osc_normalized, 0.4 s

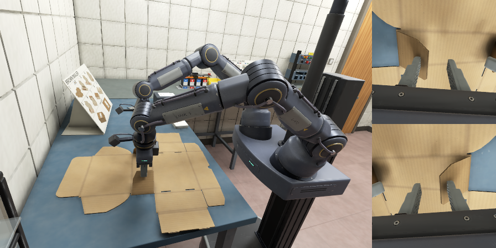R 622 -42 72, 0 28 -96, 1 -96 -28, 43. L 619 94 71, 0 -28 -96, 1 -96 28, 44. Base. Camera 637 675 516, -23 -88 -42, -97 20 10

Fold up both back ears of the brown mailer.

[0.001, 0.101, -0.219, 0.289, -0.004, -0.001, 0.46, 0.001, -0.099, -0.224, -0.284, -0.004, 0.000, 0.46, 0.000, 0.000, 0.000]
